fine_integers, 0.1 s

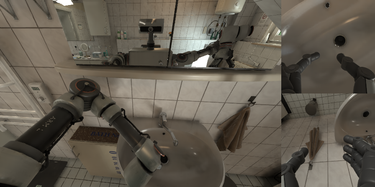R 318 -467 1208, 33 -3 -94, 6 100 -1, 76, tips 0 -53 145, 23 41 147, 0 41 147, -23 41 147. L 405 -38 873, 58 -26 -77, -53 -84 -11, 36, tips 0 28 145, 23 -102 129, 0 -26 147, -23 -98 133. Base. Head 4 33. Camera 139 5 1448, 84 6 -54, 7 -100 0
31774,-46668,120792,756,27993,-311,7646,0,-5334,14532,2303,4082,14651,0,4082,14651,-2303,4082,14651,40514,-3756,87259,27532,-8506,10252,3597,0,2802,14509,2303,-10237,12911,0,-2565,14656,-2303,-9818,13303,0,0,0,689,5747

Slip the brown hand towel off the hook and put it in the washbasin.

34208,-50185,117776,1089,26998,-597,6419,0,-4332,14533,2303,3669,14651,0,3669,14651,-2303,3669,14651,40344,1019,89449,27593,-8491,10242,3672,0,2817,14504,2303,-10185,12971,0,-2533,14650,-2303,-10228,12895,-1,-1,-1,683,5747
